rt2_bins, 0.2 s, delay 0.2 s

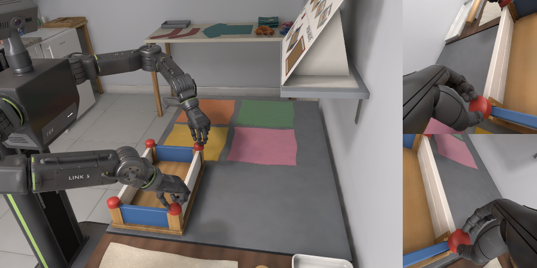R 577 -216 112, 0 0 -100, 76 65 0, 21, tips 12 23 104, 19 54 104, 6 59 105, -8 34 53, -18 33 48. L 573 95 112, -1 1 -100, -72 69 1, 20, tips 12 -21 104, 19 -51 104, 5 -57 104, -8 -34 52, -18 -34 47. Base. Camera 833 -810 713, -22 82 -52, 97 22 -7

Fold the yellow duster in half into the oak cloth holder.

0 128 128 136 128 128 128 126 128 129 128 128 123 128 128 126 128 128 128 128 128 128 128 126 128 136 128 128 128 123 128 126 128 128 133 129 128 130 128 128 128 128 128 128 128 128 128 128
